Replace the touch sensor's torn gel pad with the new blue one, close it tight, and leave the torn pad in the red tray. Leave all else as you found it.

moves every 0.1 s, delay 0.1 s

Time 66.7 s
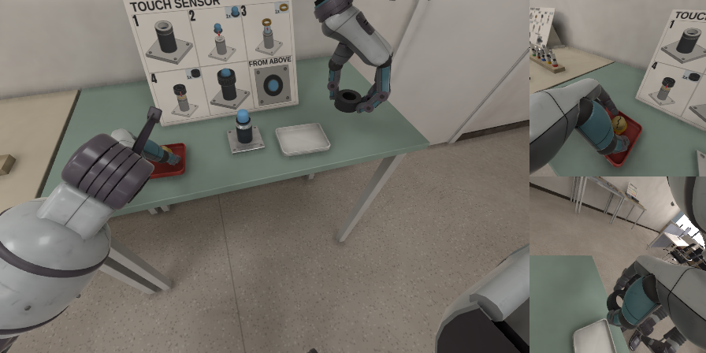C553 R547574360501600500585500448044t523524654i530587655m505589653e621501330 L435603346525579555590503456033t522479653i522405655m508446592e378613226

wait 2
L500501500t500497500i500504500
L500503500t500493500i501507500
Lt500490500i501510500
Lt499490500i500505500
Lt499498500i500505500
Lt500502500i500502499
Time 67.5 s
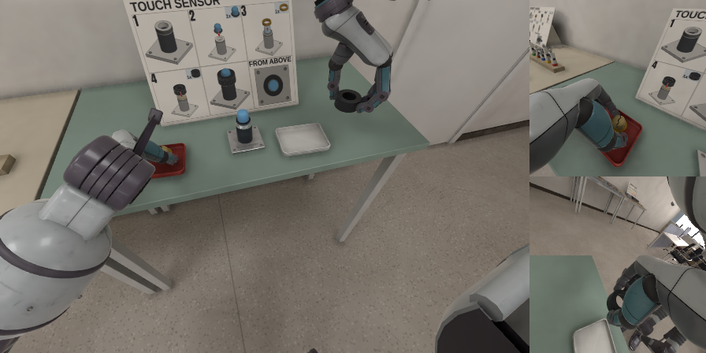C553 R547574360500600500585500448044t523524654i530587655m505589653e621501330 L435604346525579555590503456020t522470653i523413655m508446592e378613226

Lt501499500i501506499m500500499
Lt501493499i501508498m500501496
Lt501491498i501508498
Lt501490498i501509498m500500496
Li501508499m500500496
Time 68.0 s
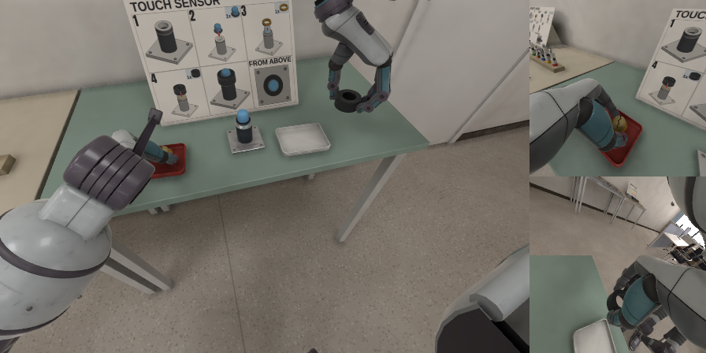C553 R547574360500600500585500448044t523524654i530587655m505589653e621501330 L435604346525579555590503456019t522471653i523416654m508446589e378613226

Lm500500496
Lm500500496
hold
Rt502519496i499490497m501493498 L500499500i501509498m500500496
L500496500
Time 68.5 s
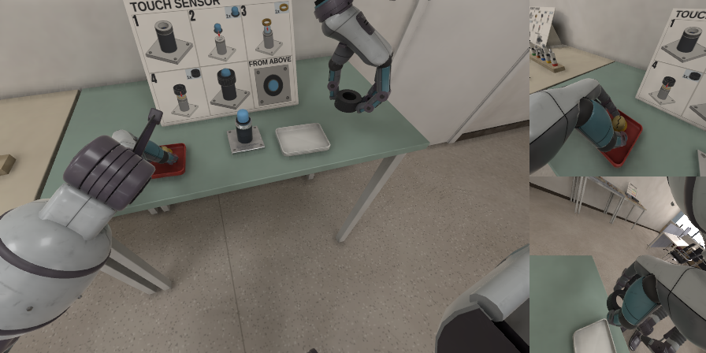C553 R547574360500600500585500448044t523524654i530587655m505589653e621501330 L435604346525579555590503456019t522470653i523416655m508446583e378613226

L500492500m500499497
L500486500
L500480500e498492511
L502472500m500499499e498489517
L507468502e501488524
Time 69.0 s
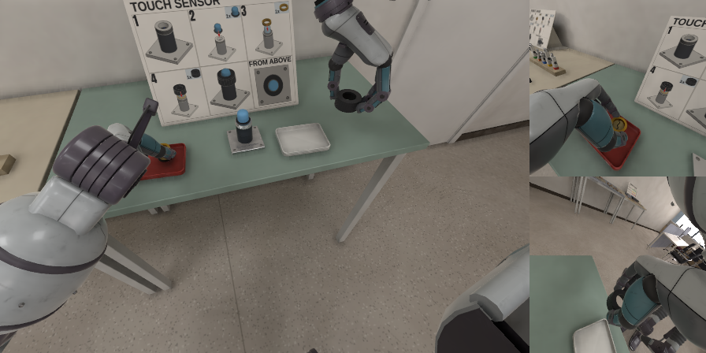C553 R547574360500600500585500448044t523524653i530588654m506589653e621501330 L435599346525579556590503456019t522470653i523416655m508445580e378611229

L519469507499503500500e507489532
L532474513499507500500e514490537
L544479517499509500500e520492540
L550483519500510501500e524492542
Rt500518496i499490498 L552483520500510500500e526492541
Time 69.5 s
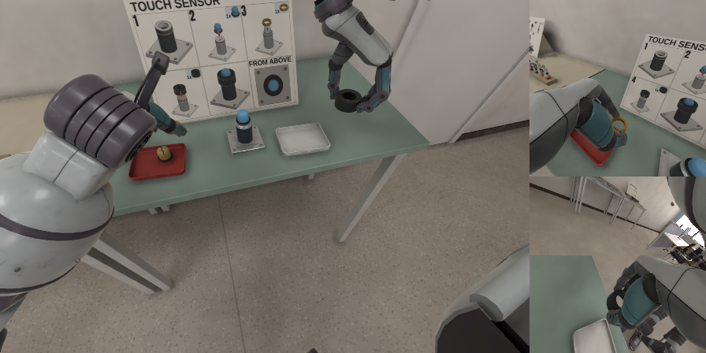C553 R547574360501600500585500448044t523524653i530588654m506589653e621501330 L448584351530580552586502449020t522470653i523416655m508444579e383606246

L552484519500510500500e528492539
L549488518501509500500e526493532
L545494516501508499500e524496525
L538497514501507499500e520497519
L531501512501506499500e509492515
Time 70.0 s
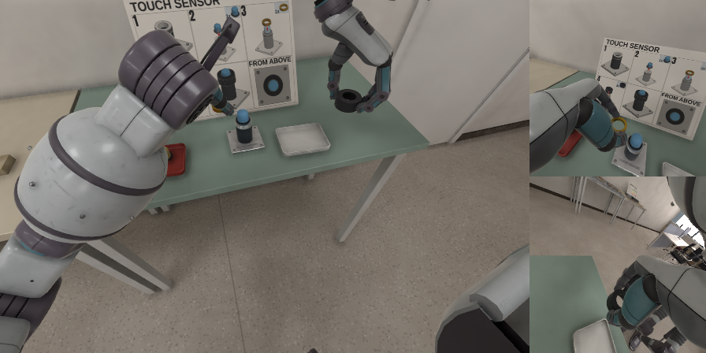C553 R547574360501600500585500448044t523524653i529588654m506589653e621501330 L474578360537580547576503435020t522470653i523416655m508444579e397602265

L519508507501504499500e496488507
L509513503e492494499
L502512501500501500500
L500507500
L500504500
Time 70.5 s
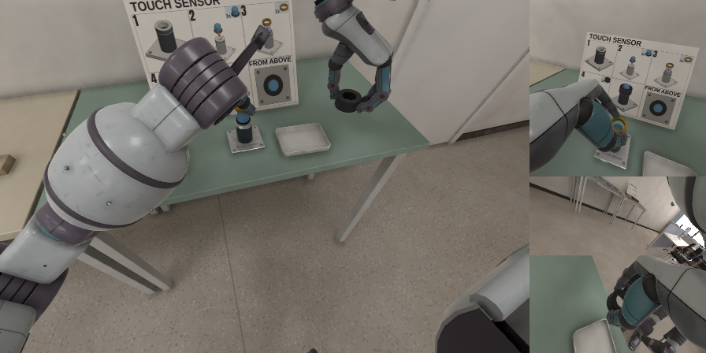C553 R547574360501600500585500448044t523524653i529588654m506589653e621501330 L484581364540580545572503431020t522470653i523416655m508444579e398599268

hold
hold
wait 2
L499500500
L499502500
Rt499518497 L499504500
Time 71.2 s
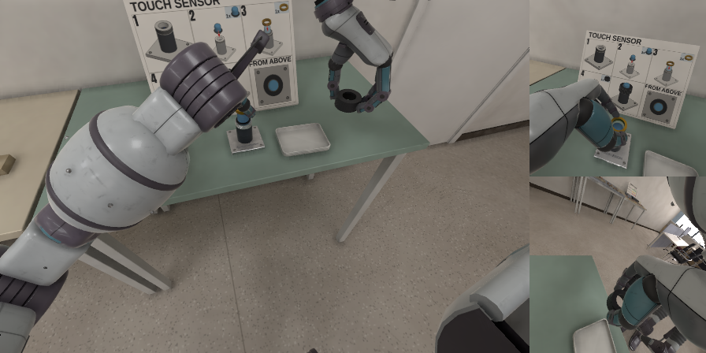C553 R547574360500600500585500448044t523524653i529588654m506589653e621501330 L484582364541580545572503430020t522470653i523416655m508444579e398599268

L499505500
L500505500
L500506500
L500506500
L499506500
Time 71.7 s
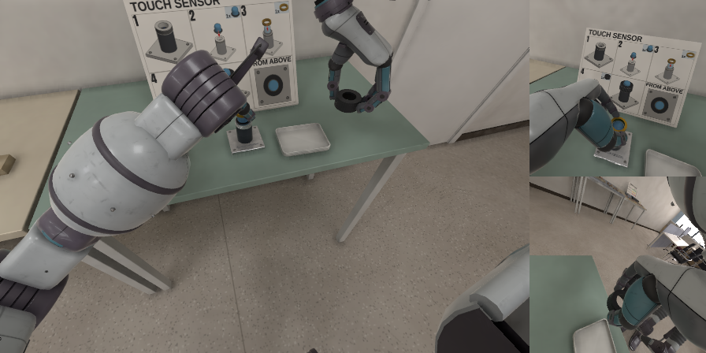C553 R547574360500600500585500448044t522524653i529587654m506589653e621501330 L484585364541580545572503430020t522470653i523416655m508444579e398601266

L500505500
L500506500
L500506500
L500506500
L500505500
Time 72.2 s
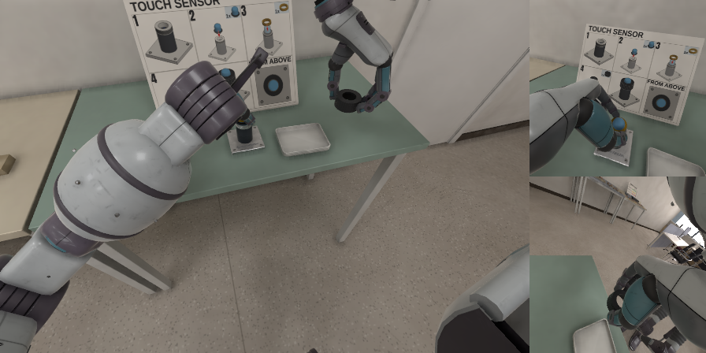C553 R547574360500600500585500448044t522524653i529587654m506589653e621501330 L484588364540580545572503430020t522470653i523416655m508444579e398603265

L500506500
L500505500
Lt499491498e498499499
L500500500
hold
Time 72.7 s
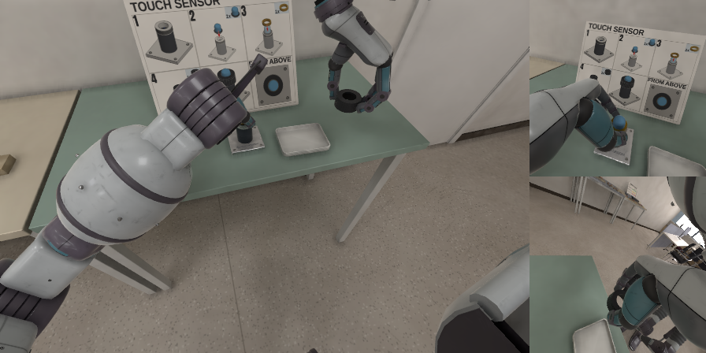C553 R547574360500600500585500448044t522524653i529587654m506589653e621501330 L484590364541579545572503430020t523470653i523416655m508444579e398603264

hold
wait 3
L500500500500502500500t500496499i501504499
L500500500500503500500t500499500i500501500
Lt500501500i500499500
L500500500500502500500
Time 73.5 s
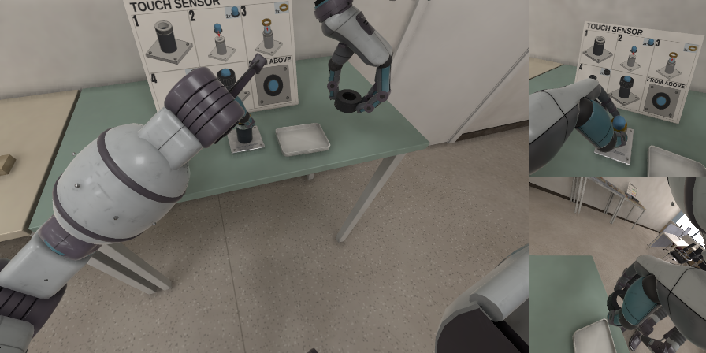C553 R547574360500600500585500448044t522524653i529587654m506589653e621501330 L484590364542580544570503429021t522471653i523415655m508444579e397603264

Lt500501500i500499500
Lt500501500i500499500
L499496500t500505500i499495500m500500501
R499500500t502519496 L498491498t500508500i499492500m500501506
R495500500 L496483495t499506500m500502509
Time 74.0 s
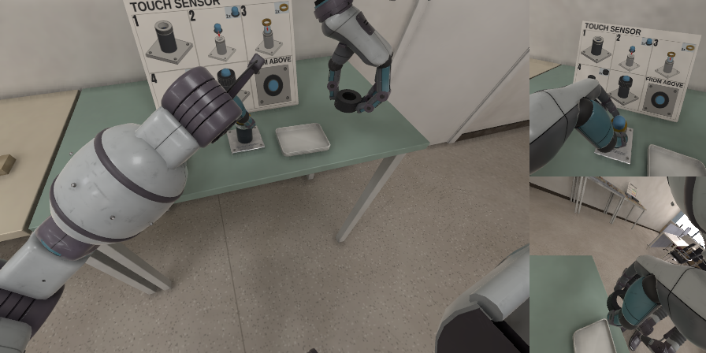C553 R547574360500600500585500448044t522524653i529587654m506589653e621501330 L483589364542580543569503428024t522473653i522412655m508444579e396603263

R490500501e492502506 L491476493m500502509
R481500501e486502510 L478473491501500498500m500500507
R473500501e478501514 L465476491502500497500m500499505
R463500502e470501518 L451488492504500496500
R456500503e463500520 L441499493505499495500
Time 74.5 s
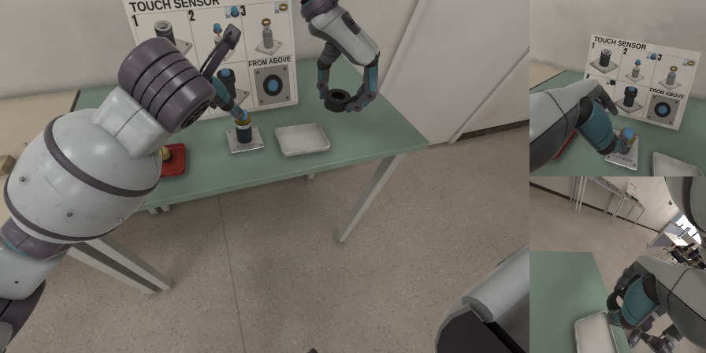C553 R539574361500600500585500448044t523524653i529588654m506589653e615501334 L475578360544578545569502428033t521479653i522406655m508446591e390599261

R450501504e455495520 L437506494505499494500
R446500504e449492519 L437507494505499494500
R444500504t500518497i500490498e447492517 L441506494505499495500
R445500504e448493514 L446505494505499495500
R445500504e448496512 L455505496505499496500
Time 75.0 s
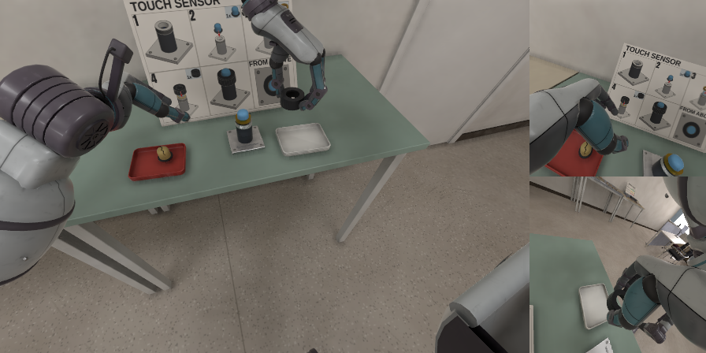C553 R513575363501600500585499448044t523524653i530588654m506589653e590498345 L444579357550570552570502429033t521479653i522405655m508445592e372601234

R447502504e448493508 L464504497504499497500
R456510503e455494505 L476502498502499498500
R469518502 L485502498501499498500
R485522501
R497522501 L499500500
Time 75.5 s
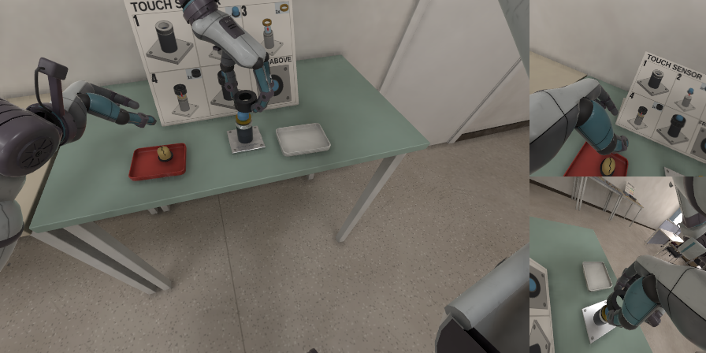C553 R488579364501600500585499448044t523524653i530588654m506589653e565497350 L427580356553564556571502430033t521479653i522405655m508445592e366601219

R501515501
R501509500e500503501
Re500497499
R500501500
hold
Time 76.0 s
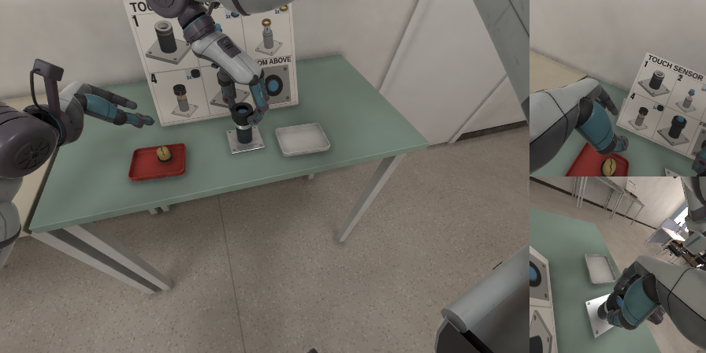C553 R487586364501600500585500448044t523524653i530588654m506589653e563500351 L426580356553564556572502430033t521479653i522405655m508445592e366601218

hold
hold
hold
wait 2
R501502501
R501504501
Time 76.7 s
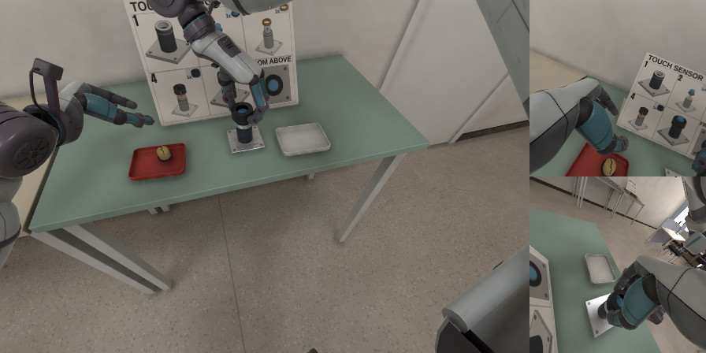C553 R487586365500600500585500448044t523524653i530588654m506589653e563500351 L426580356553564556572502430033t521479653i522405655m508445592e366601218

R501505500
R500505500
R500505500
R500506500
R500506500
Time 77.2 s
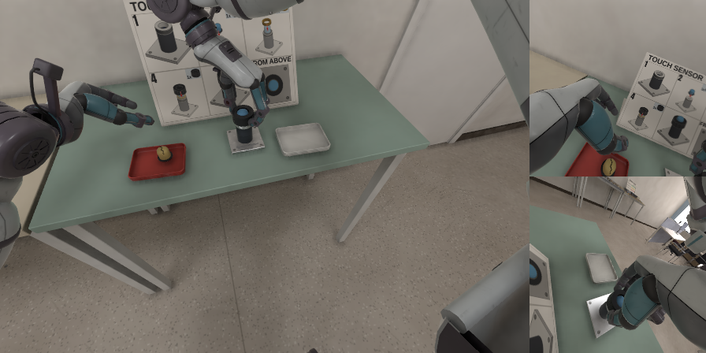C553 R487588365500600500585500448044t523524653i530588654m506589653e563501351 L426580356553564556572502430033t521479653i522405655m508445592e366601218

R500506500
R500506500
R500500500
hold
hold
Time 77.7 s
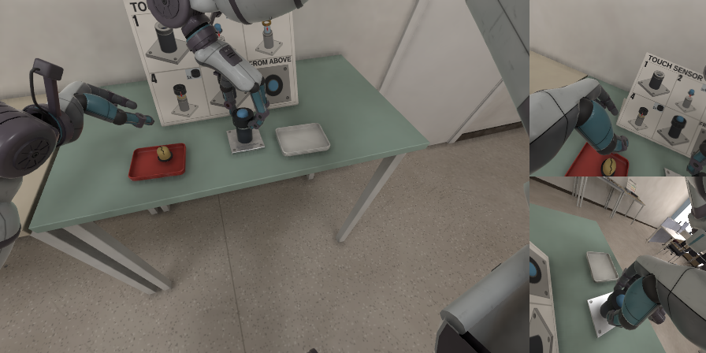C553 R487590365500600500585500448044t523524653i530587654m506589653e563503352 L426580356553564556572502430033t521479653i522405655m508445592e365601219

hold
hold
hold
R500501500
R500502500
hold
R500503500
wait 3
R500502499500511500500
R500501499500524500500e507502500
R501502498500536501500
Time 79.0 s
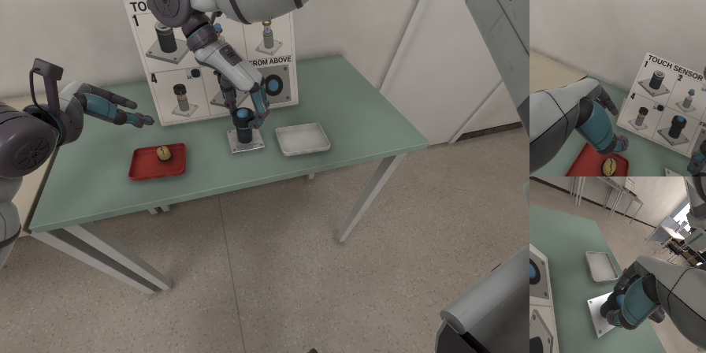C553 R487590365501600500582500443044t523524653i530587654m506589653e564503352 L426580356553564556572502430033t521479653i522405655m508445592e366601219

R500502498500545501500e524506499
R500502498500552501500e532505497
R499502498499555501500e545516496
R499502499499557502500
R499502500499557502500
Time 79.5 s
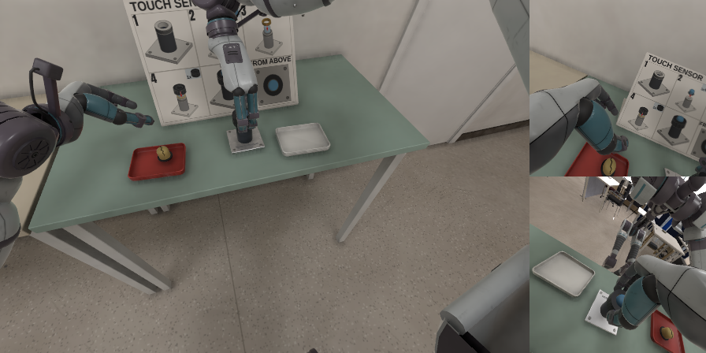C553 R487590364501600501514501401044t523524653i530587654m506589653e577507351 L426579356553564556572502430033t521479653i522405655m508445592e366601219

R498502500500557502500
R498501500500557502500
R498501501500555502500
R498502502500551502500e542494479
R498501502500544503500
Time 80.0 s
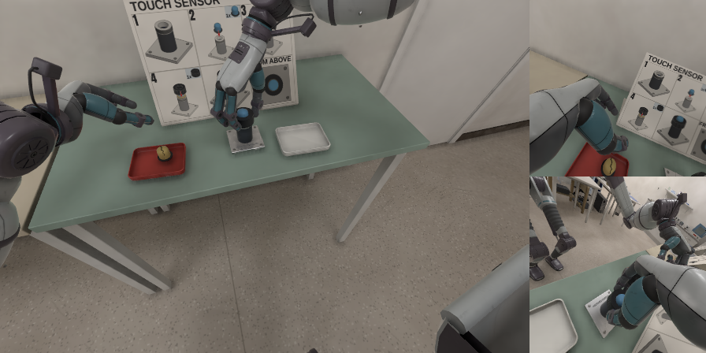C553 R486590363502600500422502437044t523525653i530588654m506590653e605511343 L426579356553564556572502430033t521479653i522405655m508445592e365601219

R498501502501537503500e522485484
R498501502501532502500
R498501502500530501500
R499501503500529501500e504481491
R499501502501527501500e505489493
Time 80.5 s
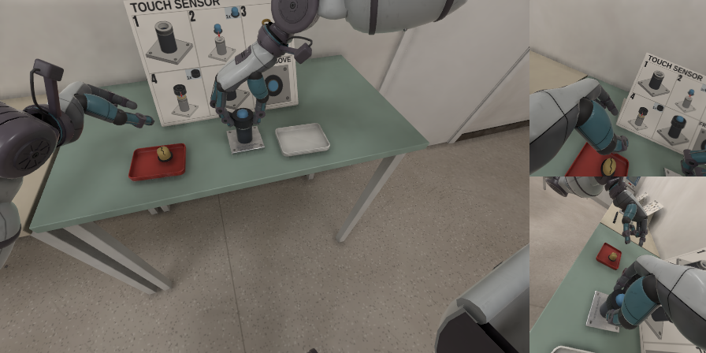C553 R486591363501600500400501500044t524524653i530588654m506589653e615503335 L426580356553564556572502430033t521479653i522405655m508445592e365601219

R499501502501526501500e506500496
R499501502500525500500e506510500
R500501502500527500500e504519503
R500501503501531500500e502525506
R500501503501533500500e497527509
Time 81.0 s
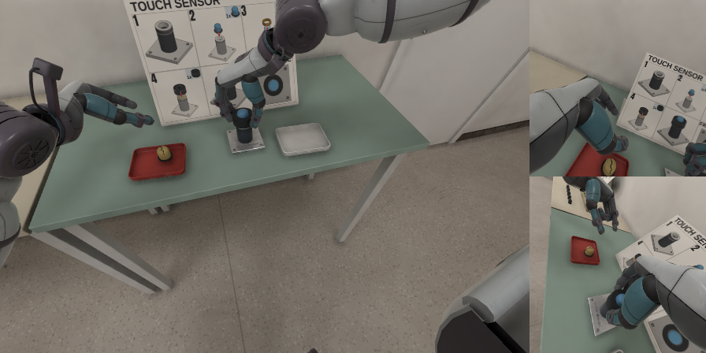C553 R485590363501600499412501547044t524524653i530588654m506589653e618503334 L426579356553564556572502430033t521479653i522405655m508445592e366601219

R500501503501535500500e492527512
R501502504501541500500e481521516
R501502504501547500500t498519496m500493499
R501502503501552499500
R501502503500555499500e440492524
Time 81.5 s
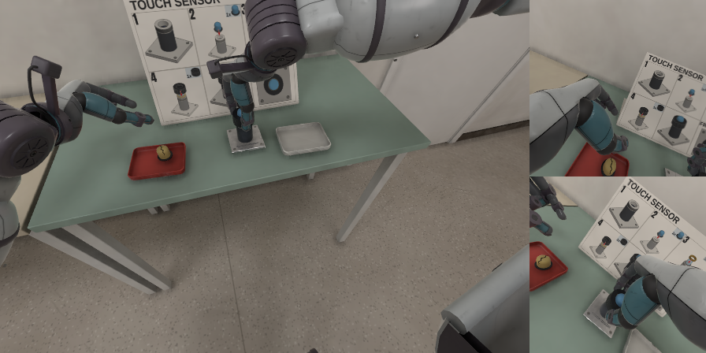C553 R485589364499600499465500593044t525524654i530588654m506589653e610513341 L427579356553564556572502430033t521479653i522405655m508445592e366601219

R502502503500556499500e437486521
R502502503500556498500e436485517
R502502502499553497500e442490513
R502502501499547497500e451485507
R502502500499537498500e461476501
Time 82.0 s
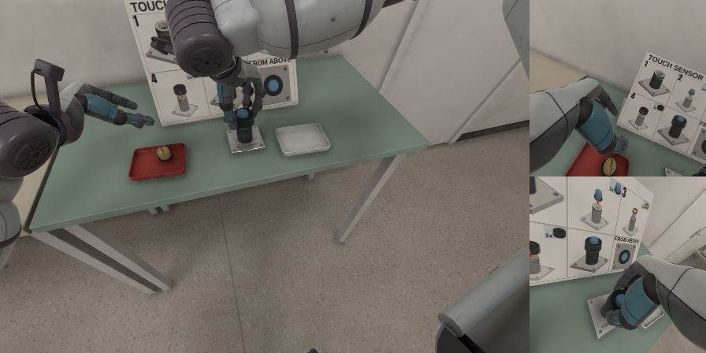C553 R485590365498600500560501580044t523523653i530587654m506588653e581509351 L427580356553564556572502430033t521479653i522405655m508445592e366601219

R502502500499527498500i500492499e473479499
R502502500499516499500
hold
hold
hold
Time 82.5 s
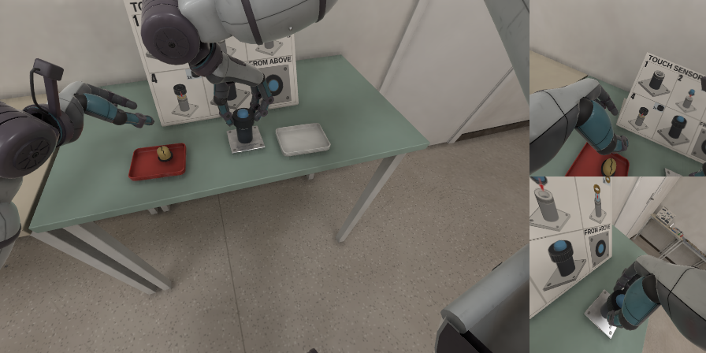C553 R486590365499600501588500548044t522523653i530586654m506589654e570502351 L426580356553564556572502430033t521479653i522405655m508445592e366601218

hold
R501502499500498499500t500511498i500496499m500497499
R501501498500496500500t500501500i500499500m500499500
R501501498499496500500t500499500i500501500m500501500
R501501498499497500500
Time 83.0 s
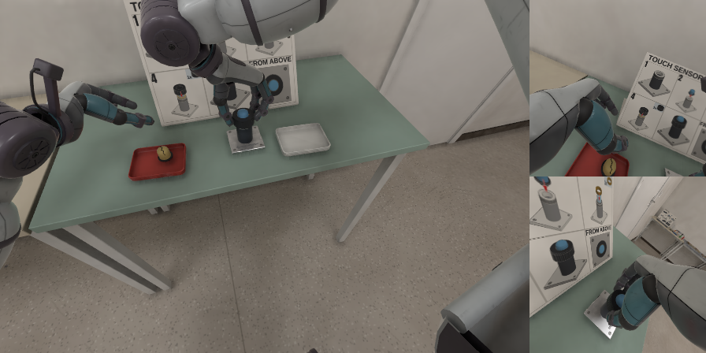C553 R486590365500600501586499550046t523522653i530587655m506589654e570502351 L426580356553564556572502430033t521479653i522405655m508445592e366601218

R501501499499496500500t499500500i500501500m500501500
R500501499499493500500t499500500i500501500m500502500
R500500499500485500500t498496500i500504500m500505500
R500500499500476500500t498493499i500512499m500508500e515495496
R499500500500465500500t498491499i499513499m500508500
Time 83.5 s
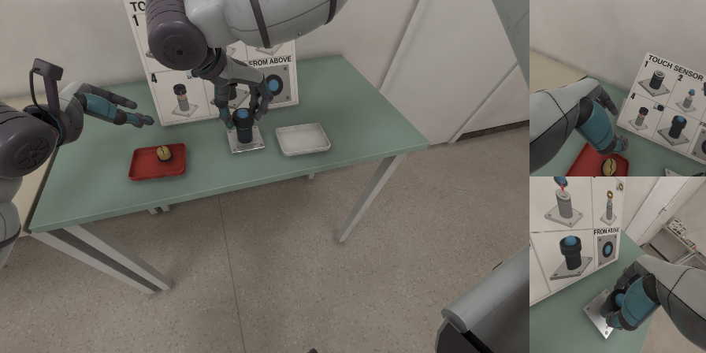C553 R486591365500600500577500564053t522519654i531591655m506593654e572502350 L426580356553564556572502430033t521479653i522405655m508445592e366601218

R499499499500456500500t499496500i499508500m500506501e537496491
R499499499500450500500t500501500e551508490
R499499499501447501500i500499500e562522488
R500500499501447502500i500499500
R501500498500447501500e563517479
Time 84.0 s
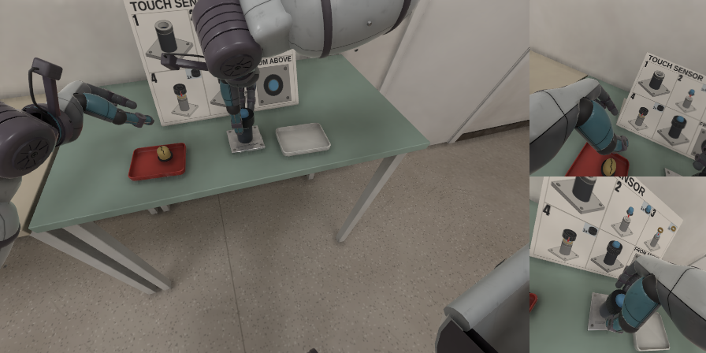C553 R485591364501600500502500600066t521515653i530601654m506601655e593504346 L426580356553564556572502430033t521479653i522405655m508445592e366601218

R501499498500450501500
R500499499500455502500e544512480
R500500500499459502500
R501500500499463502500
R501500500499467502500e515505491
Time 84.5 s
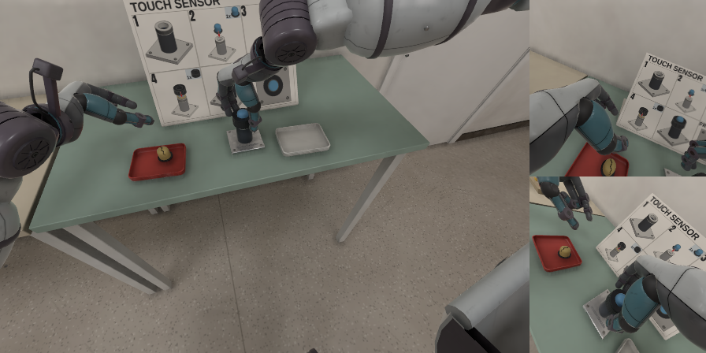C553 R485591364502600501427501568065t521515653i530601654m506601655e616511337 L426580356553564556572502430033t521479653i522405655m508445592e365601218

R501499500500469501500
R500499500500470501500
R500500500499470501500e503521502
R500500501499470501500e501531505
R501501501499470500500e497532507 Le500500500
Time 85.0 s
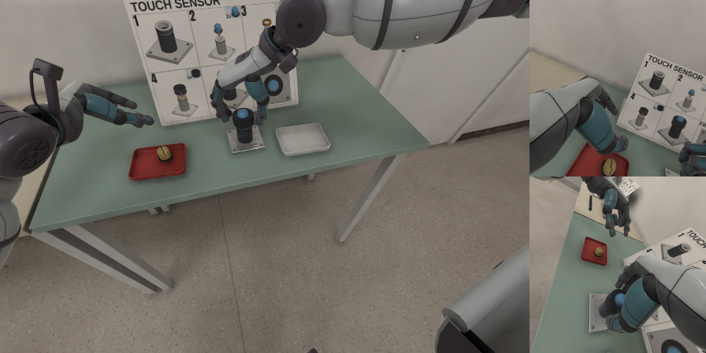C553 R485591363501600501402500518065t521515653i530601654m506601655e621515335 L426580356553564556572502430033t521479653i522405655m508445592e366601219

R501500501499468500500
R501500500499465500500
R500500500499463500500
R501501500499457499500
R501501500499451499500e460506521
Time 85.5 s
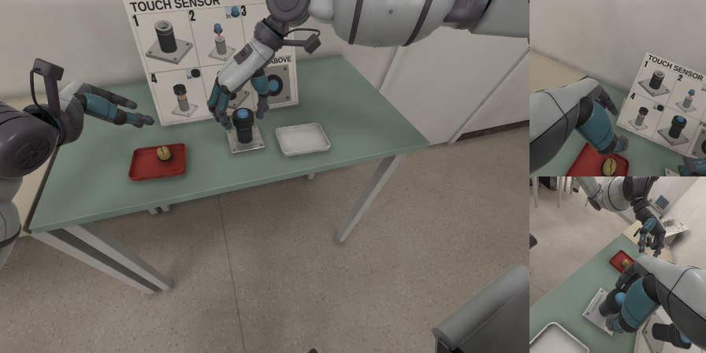C553 R486591363500600501410500456065t521515653i530601654m506601655e615527339 L426580356553564556572502430033t521479653i522405655m508445592e365601219

R500500500499447499500
R499500500500445498500e447502522
R499500500500444498500e444497520
R500499501500444498500e444491517
R500499501500444497500e447489513
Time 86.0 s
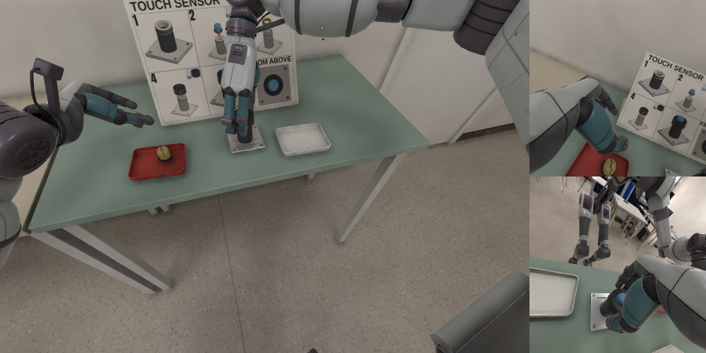C553 R487591363498600501487500401065t521515653i530601654m506601655e593529350 L426580356553564556572502430033t521479653i522405655m508445592e366601218

R499499501501444497500e451488510
R498499500501447498500e458471505
R498500500501452498500e463454500 Le500501499
R499498501501461498500e472457497
R500498500501470498500
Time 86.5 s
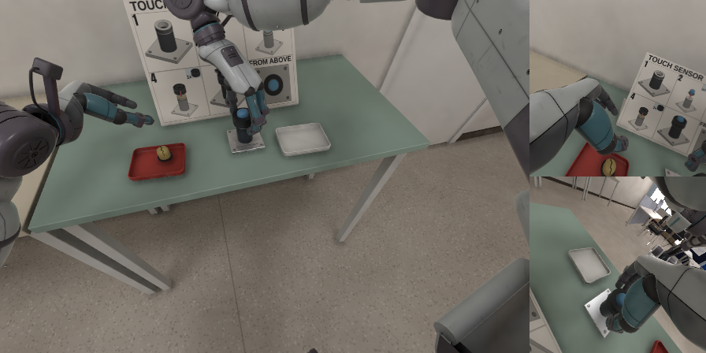C553 R487591364499600500572501431065t521515653i530601654m506601655e571517354 L426580356553564556572502430033t521479653i522405655m508445592e366601218

R501499501501482498500
R500500501500493499500
hold
hold
hold
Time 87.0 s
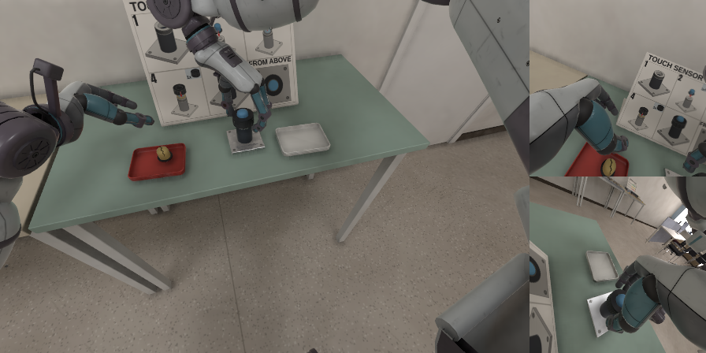C553 R487591364500600500585500448065t521515653i530601654m506601655e566512353 L426580356553564556572502430033t521479653i522405655m508445592e366601218

hold
R500501500500501500500t500501500i500499500m500499499
R500501500500503500500t500504500i500496500m500495499
R500500500500503500500t500508500i500492500m500492500
R500500500500503500500t500510500i500490500m500490500
R500500500500504500500t500511500i500489500m500489500
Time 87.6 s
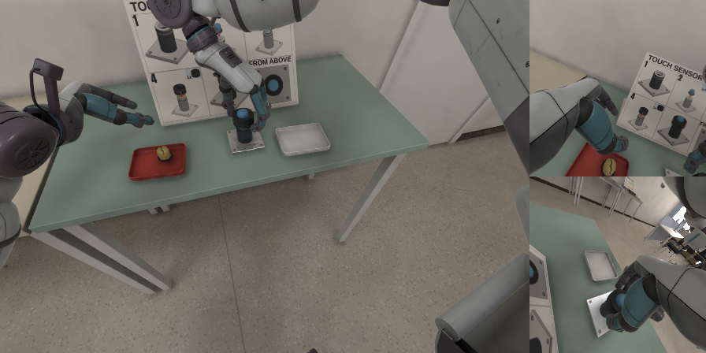C553 R487591364500600500584500445058t521519653i530597654m506596654e566512353 L426580356553564556572502430033t521479653i522405655m508445592e366601218

R500500500500506500500t500498500i500496500m500495500
R501500499500514500500t500499500i500501500m499500500e505499499
R501500499500524500500t501506499i500497499m500498499
R500500499500535500500t501515498i500492499m500497499e516505499
R500500500500544501500t502519497i500489498m501495498e524503497
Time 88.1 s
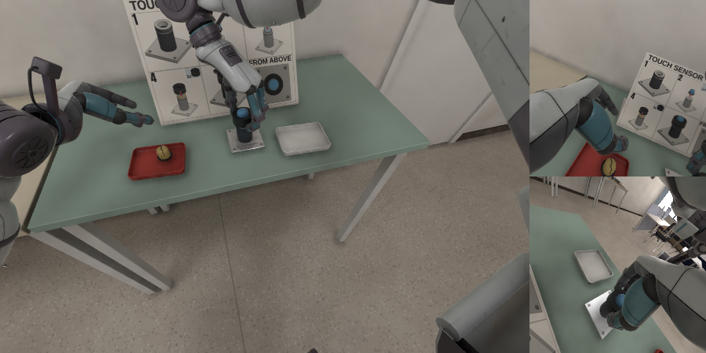C553 R487590364500600501570500429049t521521653i530590654m505590654e568512353 L427579355553564556572502430033t521479653i522405655m508445592e366601219

R501500499499551501500m500494498
R501500499499555502500t502517497i500487497m500493498e543505492
R500500499499556502500t502518497m500493499
R500500499500556502500i499488498e553500485
R500500500500556502500
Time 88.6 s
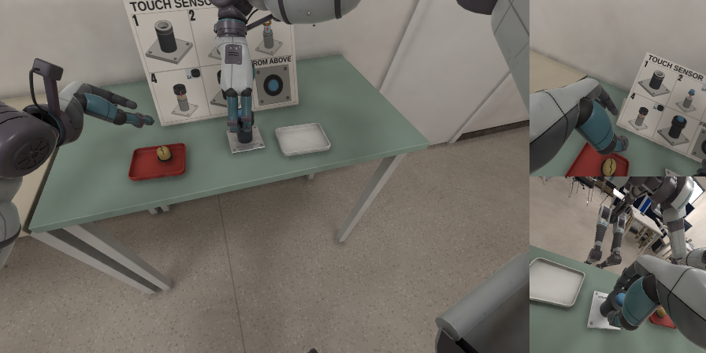C553 R486591363501600501486501401045t521523653i531589654m505589654e586515350 L426580356553564556572502430033t521479653i522405655m508445592e366601218

R499500500500556502500e553496479
R499500501499553502500
R499500501500549503500e539489479
R499500500501542503500
R499500500501534502500
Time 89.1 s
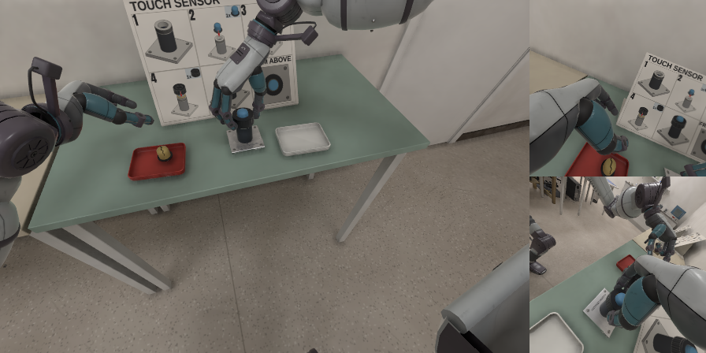C553 R486591363502600500410501456045t522524653i530589655m505588654e609511340 L426580356553564556572502430033t521479653i522405655m508445592e365601218

R499500501500529502500e512483488
R499500501500528501500
R499499500501527501500e509488491
R499500500501526501500e508501495
R500500501500526501500e509508497
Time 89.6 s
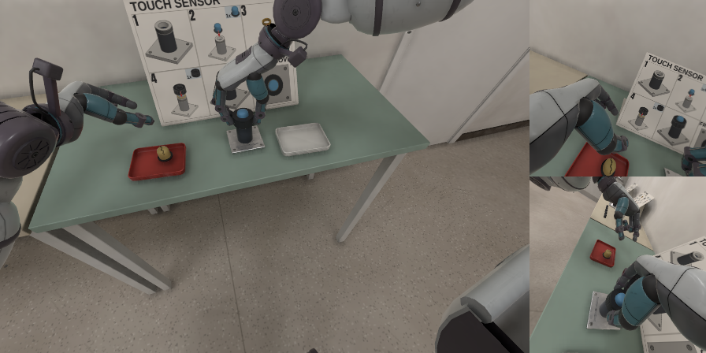C553 R486591363501600500401501512045t522523653i530588655m505588654e616502334 L426580356553564556572502430033t521479653i522405655m508445592e366601219

R499500501500526500500e507512500
R499500501500528500500t500518497e504520503
R500500501501531500500e503524505
R500500501501534500500e495526509
R500500502501537500500e489529513
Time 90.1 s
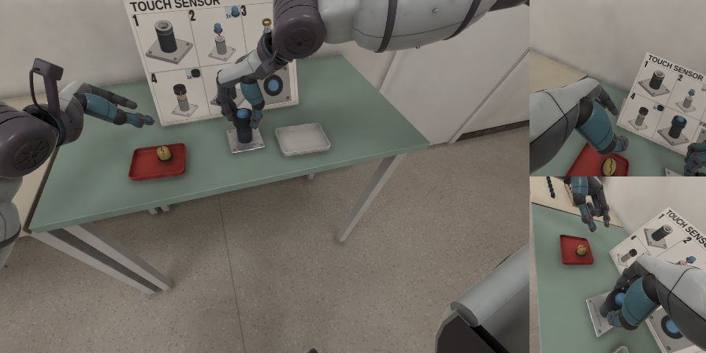C553 R485591364500600500419501559045t521523653i530589655m505588655e619510335 L426580356553564556572502430033t521479653i522405655m508445592e366601218

R500500502500542500500
R500500502500546500500
R500501502501551500500e451493523
R501501502501554499500
R501501501500554498500e438485521
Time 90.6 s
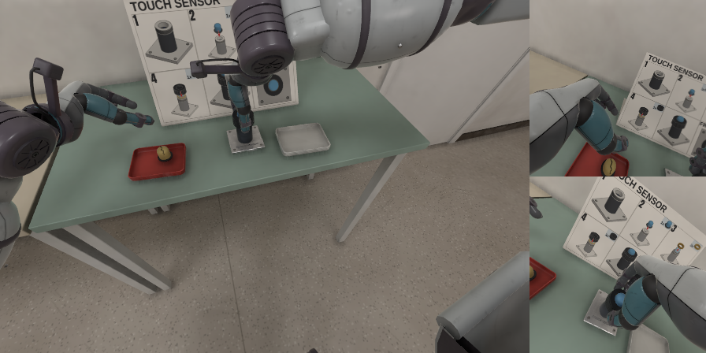C553 R485591364499600500486500599045t521523653i530588655m505588654e605517344 L426580356553564556572502430033t521479653i522405655m508445592e366601219

R501501501499553498500e440486517
R501501501499551498500e444478511
R501501501499547498500e448470505
R501501500499538498500e460473501
R501501500499528498500e472478499
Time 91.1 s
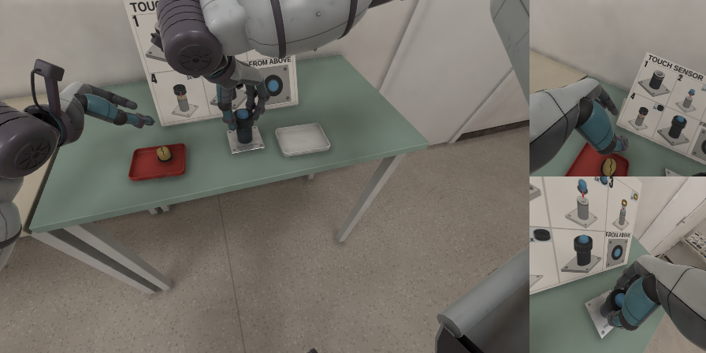C553 R486591365498600501571501570045t520522653i530588655m505587654e577508351 L426580356553564556572502430033t521479653i522405655m508445592e366601218

R501501500499516498500e481483498
R500501500499506499500
hold
hold
hold
